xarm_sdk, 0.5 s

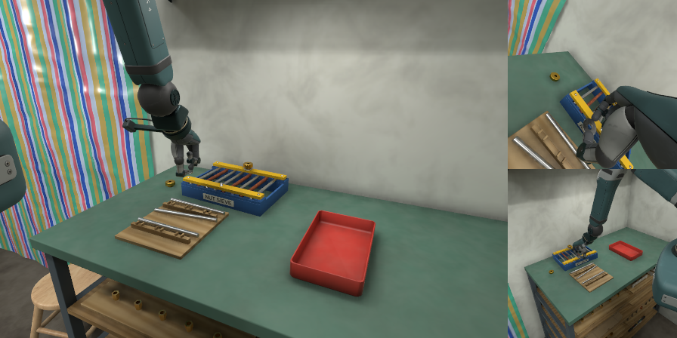R 595 -104 103, 0 -3 -100, 98 -18 1, 12, tips 18 27 107, 18 65 108, 6 44 65. Base. Camera -112 -331 393, 93 8 -36, 9 -100 0
arm.set_servo_cartesian([595.3, -103.8, 102.6, 179.5, 1.5, 79.5])
arm.set_gripper_position(108)
arm.move_thumb(17.5, 27.2, 106.7)
arm.move_index(17.9, 64.8, 107.8)
arm.move_middle(6.0, 44.2, 64.7)
base.move(0.0, 0.0, 0.0)

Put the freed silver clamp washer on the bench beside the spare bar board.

arm.set_servo_cartesian([529.1, -0.8, 102.7, 179.7, 1.6, 90.3])
arm.set_gripper_position(0)
arm.move_thumb(17.1, 29.8, 105.0)
arm.move_index(18.3, 60.4, 106.0)
arm.move_middle(6.0, 44.2, 64.6)
base.move(0.1, 0.0, 0.0)
